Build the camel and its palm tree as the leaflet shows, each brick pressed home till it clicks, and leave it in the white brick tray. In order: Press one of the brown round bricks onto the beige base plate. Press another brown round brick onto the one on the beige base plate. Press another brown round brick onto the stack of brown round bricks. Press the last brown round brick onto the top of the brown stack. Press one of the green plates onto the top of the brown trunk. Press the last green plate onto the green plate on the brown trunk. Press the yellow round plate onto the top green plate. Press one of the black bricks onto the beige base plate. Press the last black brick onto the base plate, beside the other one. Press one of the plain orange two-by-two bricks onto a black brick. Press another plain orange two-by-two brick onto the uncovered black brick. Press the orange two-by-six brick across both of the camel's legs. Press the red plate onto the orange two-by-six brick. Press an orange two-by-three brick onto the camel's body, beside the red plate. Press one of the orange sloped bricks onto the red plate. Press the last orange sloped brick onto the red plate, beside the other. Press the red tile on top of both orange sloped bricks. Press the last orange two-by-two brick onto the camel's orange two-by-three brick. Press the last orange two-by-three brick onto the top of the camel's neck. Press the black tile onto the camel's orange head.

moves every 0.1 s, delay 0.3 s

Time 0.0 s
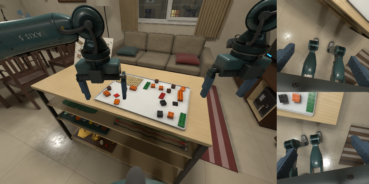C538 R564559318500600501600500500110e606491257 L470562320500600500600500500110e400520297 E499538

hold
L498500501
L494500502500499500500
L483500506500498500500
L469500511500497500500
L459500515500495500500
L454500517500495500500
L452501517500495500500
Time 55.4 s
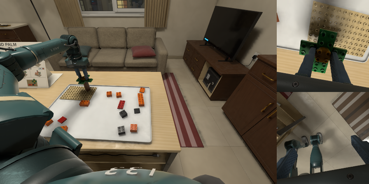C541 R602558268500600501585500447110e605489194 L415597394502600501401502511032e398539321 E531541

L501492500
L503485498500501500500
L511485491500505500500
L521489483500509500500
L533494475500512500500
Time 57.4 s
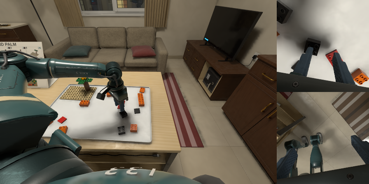C541 R602558268500600501585500447110e605489194 L475612344501600500441500580040e404542325 E531541

hold
hold
L498505500500500501500
L497509500499499501500
L498511499
L499511499500500500500
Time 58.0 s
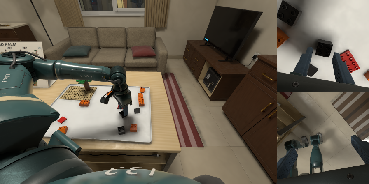C541 R602558268500600501585500447110e605489194 L479613341502600500444501583040e406543327 E531541

L500509500
L500506500
L500503500
L500501500500500500460
hold
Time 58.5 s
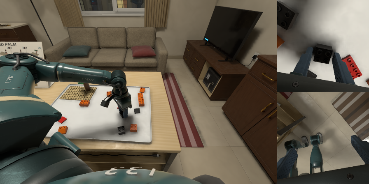C541 R602558268500600501585500447110e605489194 L478618341501600500444501583040e406544327 E531541

hold
L500500500
hold
L496497502
L490493504500502500500
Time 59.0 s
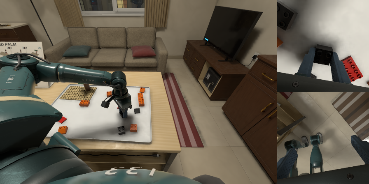C541 R602558268500600501585500447110e605489194 L478619341501600500444501583031e406544327 E531541

L477486509500505500500
L463481515500508500500
L453483519500510500500
L447487522500511500500
L445493522500512501500
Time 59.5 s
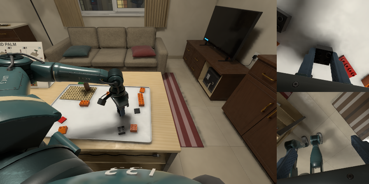C541 R602558268500600501585500447110e605489194 L471615344501600500448501585030e399542321 E531541

L445498522500512501500
L445501522500512500500
L445501522500512500500
L446500522500513500500
L446500522500513501500
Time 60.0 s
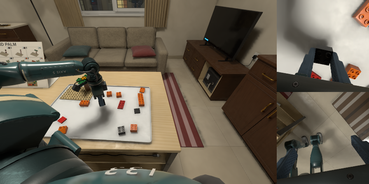C541 R602558268500600501585500447110e605489194 L446610355501600500465501594030e387541309 E531541

L446501522500512501500
L446501522500512500500
L446501522501512500500
L447502521501512501500
L451506520500512501500
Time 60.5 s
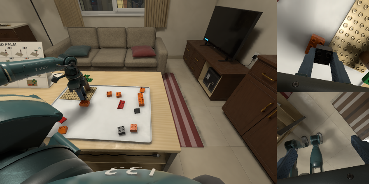C541 R602558268500600501585500447110e605489194 L414611370502600499489501599030e383540303 E531541

L458510517500510500500
L472510512500507501500
L485507507
L495503502
L498501500500501500500
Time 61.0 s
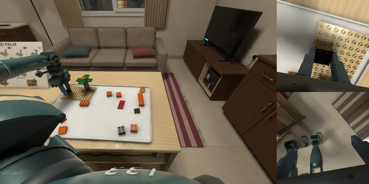C541 R602558268500600501585500447110e605489194 L388614380502600500508500600030e387541308 E531541

L500500500
hold
hold
L501502500
L501504500500499500500
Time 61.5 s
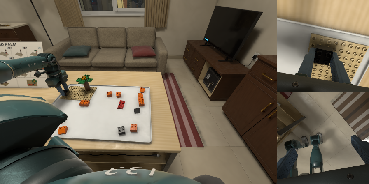C541 R602558268500600501585500447110e605489194 L386615382501600500511500599030e387542309 E531541

L501506500
L500506500
L500508500
L499511500
L499514500
L498517500
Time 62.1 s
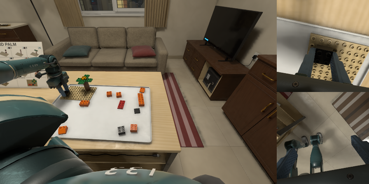C541 R602558268500600501585500447110e605489194 L386617382501600500510500599030e387542310 E531541

L498518500
hold
hold
L499510500499501500500
L499503500
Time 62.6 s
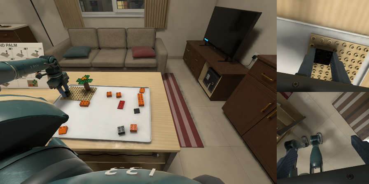C540 R602559268500600501585501447110e604489195 L386617383501600501510499600030e387542311 E531541

L499502500
L498502500
hold
L498503499
L498507499
L499511499
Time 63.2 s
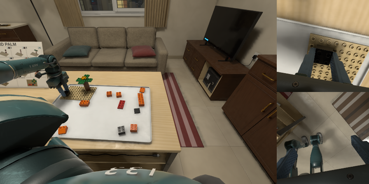C541 R602558268500600501585500447110e605489194 L386617382502600500511500599030e387542310 E531541

L498514499
L498517499
L498518499
hold
hold
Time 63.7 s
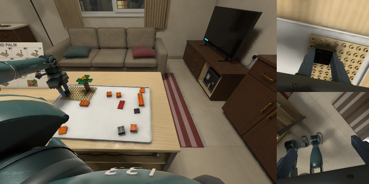C540 R602558268500600501585501447110e604489195 L386617383502600500510500599030e387542311 E531541

L498510499
L499503499
L499502499
L499501498
L500502498
L501502500
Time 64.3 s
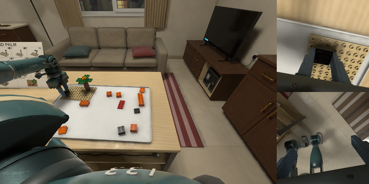C541 R602558268500600501585500447110e605489194 L386617382502600500511500599030e387542309 E531541

L501501501
L499501502
L498501501
L497502499
L498502498
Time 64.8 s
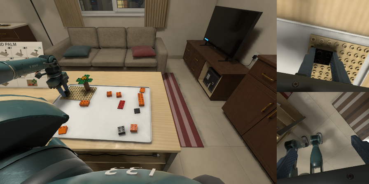C541 R602558268500600501585500447110e605489194 L386617382501600500510500599030e387542309 E531541

L500502497
L501502498
L502502499
L500506500
L499510500
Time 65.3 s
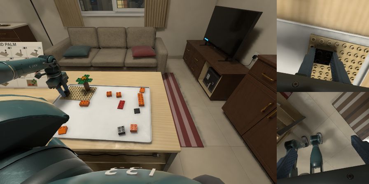C541 R602558268500600501585500447110e605489194 L386617382502600500511499599030e387542309 E531541

L498512499
L498513499
hold
hold
L499508500
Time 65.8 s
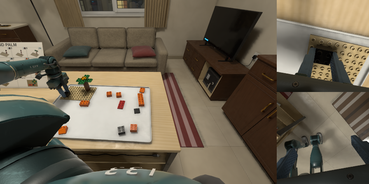C541 R602558268500600501585500447110e604489195 L385618382502600501510499599030e387542310 E531541

L499503500499501501510
L500502500
L500501500499500500500
hold
L500498500
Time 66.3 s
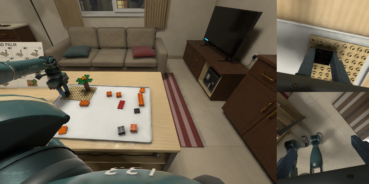C541 R602558268500600501585500447110e605489194 L386618382502600501511499599033e387542309 E531541

L500492500
L501484500
L506482497
L513485492500499500500
L525491484500497500500
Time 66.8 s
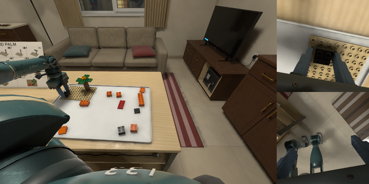C541 R602558268500600501585500447110e605489194 L386617381502600500511500599040e387542309 E531541

L536497476500496500500
L543500471500495500500
L547500470500495499500
L547500470500495499500e493499487
L548501469500495499500e495502492
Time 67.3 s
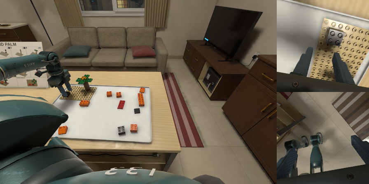C541 R602558268500600501585500447110e605489194 L396611375501600500507500600040e383540302 E531541

L548500469499496499500
L549500469499496499500
L548500469500495500500
L548500469500495500500
L548500469500495499500
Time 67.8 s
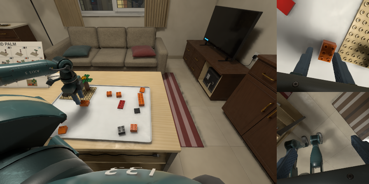C541 R602558268500600501585500447110e605489194 L421610357502600500499500600040e379538296 E531541

L549500469500495499500
L547500469499495499500
L548500469499495499500
L548500469500495499500
L547501469500495500500e528508536
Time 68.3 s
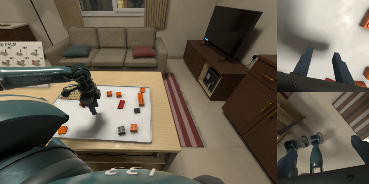C541 R602558268500600501585500447110e605489194 L446610340502600501490499599040e382539302 E531541

L544504472500495500500e532507536
L538506477500496499500
L525508483499497499500
L513506491
L505503496
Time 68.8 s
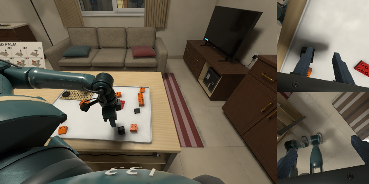C541 R602558268500600501585500447110e605489194 L471611323502600501481499598040e396544319 E531541

hold
L500500500
hold
L500501500
L498505500500499500500
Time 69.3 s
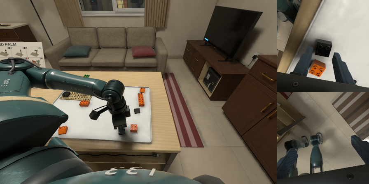C541 R602558268500600501585500447110e605489194 L478613318502600500478500598040e403547324 E531541

L497509500501499501500
L498511500
L500511500
L500509500
L500506500
L500503500
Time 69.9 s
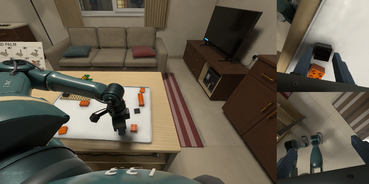C541 R602558268500600501585500447110e605489194 L477617317501600501477500597040e403548324 E531541

L500501500500500500460
hold
hold
hold
L499500501
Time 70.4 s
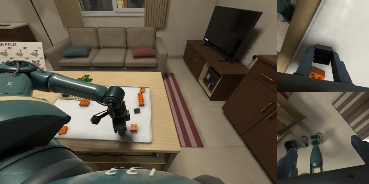C541 R602558268500600501585500447110e605489194 L477619317501600501477500597031e403549324 E531541

L496498503
L491494507500501500500
L480485516500503500500
L467478526500504500500
L457472534500505500500
L453470538500505500500
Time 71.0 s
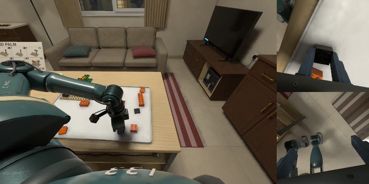C541 R602558268500600501585500447110e605489194 L476618319502600501478500598030e401548323 E531541

L452469539500506501500
L450469539500506501500
L451474538500506500500
L452479538500507500500
L451487539500507501500e495501493
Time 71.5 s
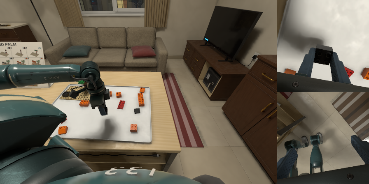C541 R602558268500600501585500447110e605489194 L454604337502600501487500599030e385540306 E531541

L451495539500506501500e498502499
L451500538500506501500e501502504
L452501538500507501500e504501508
L453501537500507501500
L456501535501506501500
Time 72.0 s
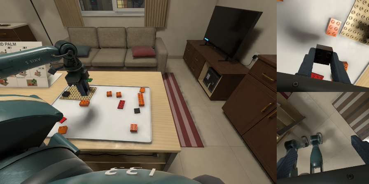C541 R602558268500600501585500447110e605489194 L428594359503600500498500600030e381539299 E531541

L467505527501504501500
L479510518500503501500
L490521509
L497533503
L500538500
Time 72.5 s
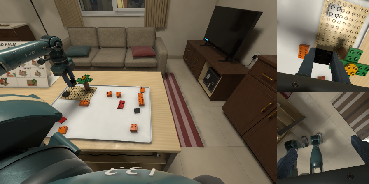C541 R602558268500600501585500447110e605489194 L405594378503600500509500600030e384540305 E531541

L500537500
L500528500
L500517500501500500500
L500507500
hold
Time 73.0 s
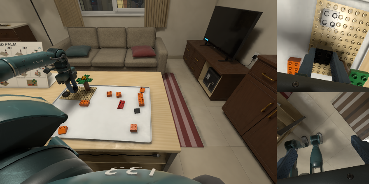C541 R602558268500600501585500447110e605489194 L402611380502600500510500599030e387541308 E531541

L500500500
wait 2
L499501499
L499503498500501500500
L499505498
L499506499
